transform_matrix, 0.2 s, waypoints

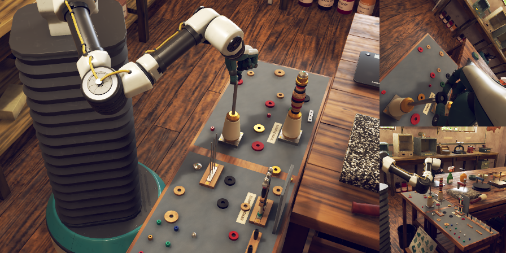R 440 -358 1099, 14 -9 -99, 54 84 0, 10, tips 18 29 107, 18 64 108, 7 45 64, -10 42 58, -22 41 52. Base. Camera 100 -1384 1895, 14 72 -67, 98 -18 1
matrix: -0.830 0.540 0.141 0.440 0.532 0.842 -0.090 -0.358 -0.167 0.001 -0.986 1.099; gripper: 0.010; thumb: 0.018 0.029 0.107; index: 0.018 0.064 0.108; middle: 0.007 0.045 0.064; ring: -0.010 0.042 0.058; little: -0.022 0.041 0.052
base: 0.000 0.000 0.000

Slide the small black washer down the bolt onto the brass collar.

matrix: -0.841 0.540 0.038 0.439 0.539 0.842 -0.025 -0.357 -0.046 -0.001 -0.999 1.083; gripper: 0.000; thumb: 0.018 0.031 0.105; index: 0.018 0.059 0.106; middle: 0.007 0.044 0.065; little: -0.021 0.041 0.052
